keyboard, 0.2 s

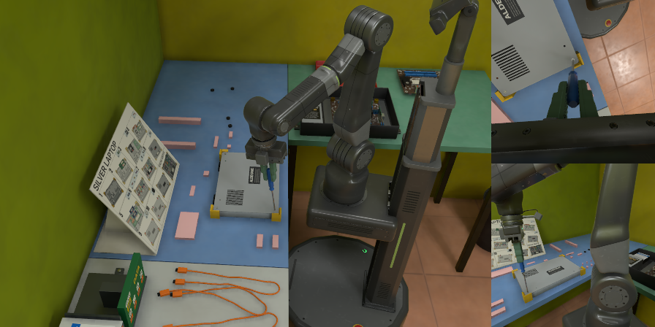R 75 980 1098, 14 99 -3, 92 -14 -37, 13. Base. Camera 1151, 0 65 76, 100 0 0

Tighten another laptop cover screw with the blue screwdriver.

> w1 i3 e22 l1 x9
